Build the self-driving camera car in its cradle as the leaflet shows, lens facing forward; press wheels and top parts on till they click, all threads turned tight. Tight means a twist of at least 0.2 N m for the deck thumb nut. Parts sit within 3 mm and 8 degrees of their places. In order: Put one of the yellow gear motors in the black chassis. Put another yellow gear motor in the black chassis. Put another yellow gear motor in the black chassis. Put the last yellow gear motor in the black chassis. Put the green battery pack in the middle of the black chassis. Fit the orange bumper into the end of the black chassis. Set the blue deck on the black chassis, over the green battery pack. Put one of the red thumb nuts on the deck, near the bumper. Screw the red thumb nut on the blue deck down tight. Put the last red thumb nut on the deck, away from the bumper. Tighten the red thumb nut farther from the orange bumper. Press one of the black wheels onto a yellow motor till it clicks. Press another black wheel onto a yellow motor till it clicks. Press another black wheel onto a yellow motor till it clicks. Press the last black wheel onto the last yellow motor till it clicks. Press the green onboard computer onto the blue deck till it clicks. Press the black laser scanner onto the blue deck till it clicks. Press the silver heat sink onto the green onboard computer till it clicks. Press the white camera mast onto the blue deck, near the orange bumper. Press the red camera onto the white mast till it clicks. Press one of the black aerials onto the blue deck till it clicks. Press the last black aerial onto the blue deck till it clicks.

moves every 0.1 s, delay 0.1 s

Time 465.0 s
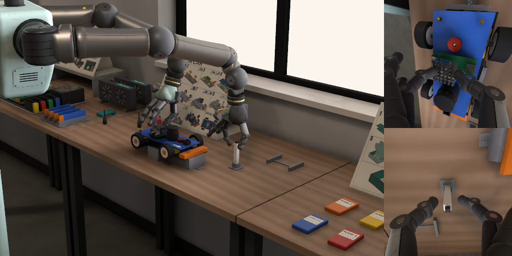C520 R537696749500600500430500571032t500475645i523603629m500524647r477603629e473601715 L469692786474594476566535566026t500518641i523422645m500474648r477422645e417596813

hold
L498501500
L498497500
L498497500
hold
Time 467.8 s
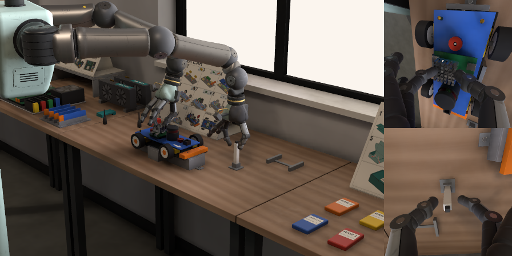C520 R537696750500600500430500571032t500475645i523603629m500524647r477603629e473601715 L469691786475594477566534567026t500518642i523422645m500475648r477423645e417595815

L497504502
L497505501
hold
hold
L497500501
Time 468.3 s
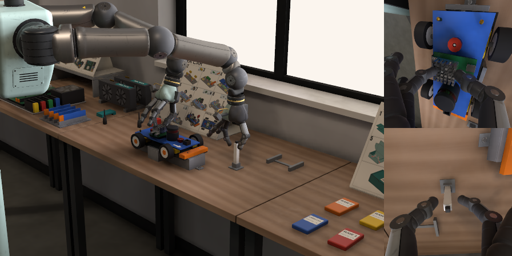C520 R537696749500600500430500571032t500475645i523603629m500524647r477603629e473601715 L469692786474594476566535566026t500518642i523422645m500475648r477423645e417596815

L497497501
L498496500501500499500
hold
L497498500
hold
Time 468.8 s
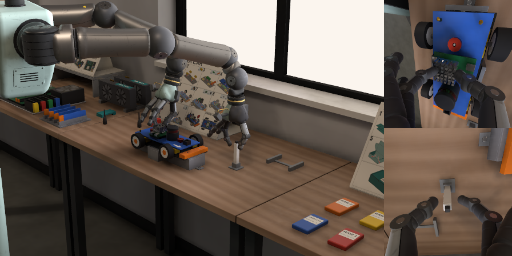C520 R537697750500600500430500571032t500475645i523603629m500524647r477603629e473601715 L469691787475594477567534566026t500518642i523422645m500475648r477423645e417595815

hold
L499502500
L499504500
L498505500
L498504500t500476490m500550466
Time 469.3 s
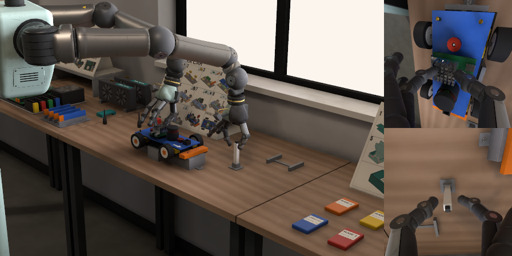C520 R537697750500600500430500571032t500475645i523603629m500524647r477603629e473601715 L469692786475594477567534567026t500518642i523422645m500475648r477423645e417595815

L498502500
hold
hold
L498498500
L498494500
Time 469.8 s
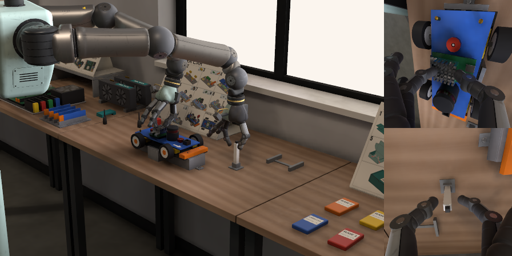C520 R537696749500600500430500571032t500475645i523603629m500524647r477603629e473601715 L470693786475594477567534567026t500518642i523422645m500474648r477423645e417596814

L498494500
hold
hold
hold
L496501500501500499500
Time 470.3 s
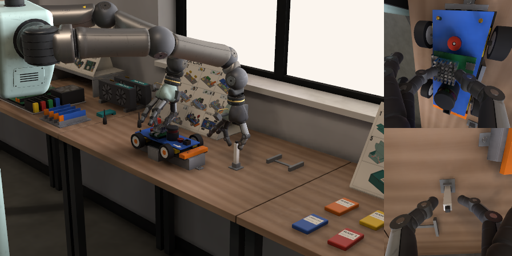C520 R537696750500600500430500571032t500475645i523603629m500524647r477603629e473601715 L470691786475594477567534566026t500519642i523422645m500475648r477423645e417595815

L495503499502500499500
L495504499
L496506500
hold
hold
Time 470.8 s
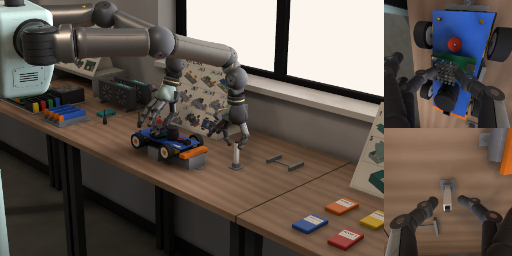C520 R537696749500600500430500571032t500475645i523603629m500524647r477603629e473601715 L469692786476595479567532567027t500519643i523422645m500475647r477423645e417595815

L497501500501500499500
L496498500
L497497500
hold
hold
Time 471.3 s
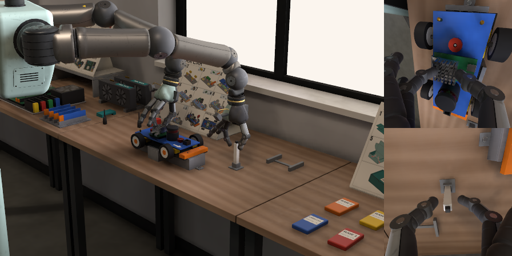C520 R537697750500600500430500571032t500475645i523603629m500524647r477603629e473601715 L469692786476595479567532567027t500520643i523422645m500475647r477423645e416594817

hold
L498501499501500499500
L499502498501500498500
L499503498
L498505499
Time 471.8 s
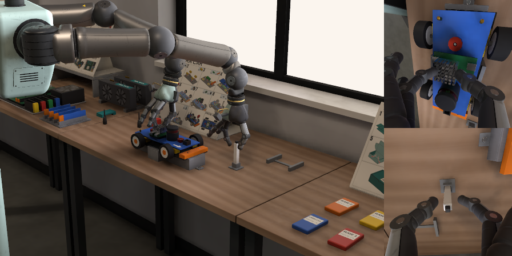C520 R537696750500600500430500571032t500475645i523603629m500524647r477603629e473601715 L469692786477595480567530568027t500520643i523422645m500475647r477423645e416594817

L498506499
hold
hold
hold
L498501499
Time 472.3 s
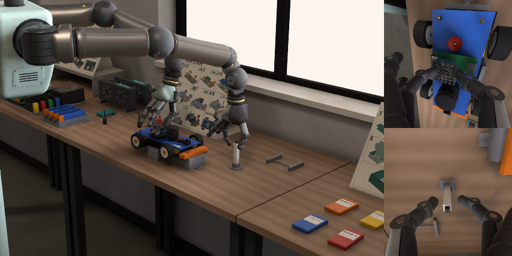C520 R537696750500600500430500571032t500475645i523603629m500524647r477603629e473601715 L469692786477595480567530567027t500520643i523422645m500475647r477423645e416594816

L498498499
L498497499501500499500t500474488
hold
hold
hold
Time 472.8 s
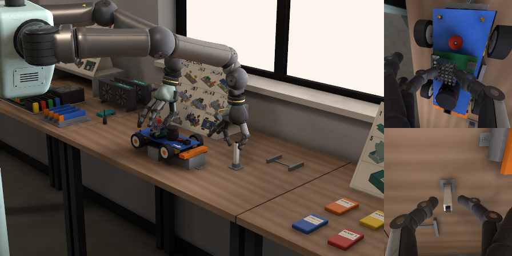C520 R537697749500600500430500571032t500475645i523603629m500524647r477603629e473601715 L469691785478596481568529568027t500520643i523422645m500475647r477423645e416594817

L497500502
L497503504
L497504503
L497505502
hold
